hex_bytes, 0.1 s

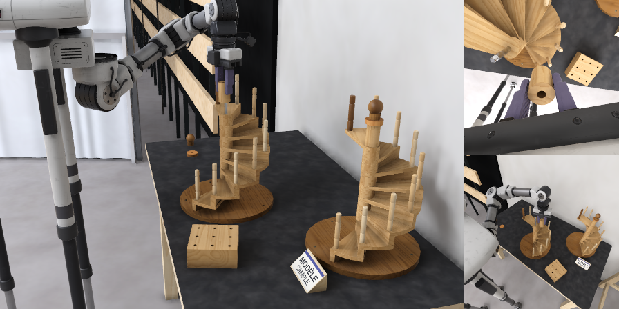R -24 344 1414, 0 100 0, 60 -1 -80, 33. Base. Camera 746, 0 36 93, 100 0 0

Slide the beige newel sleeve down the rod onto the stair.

89B73077A800800800FEF800800800
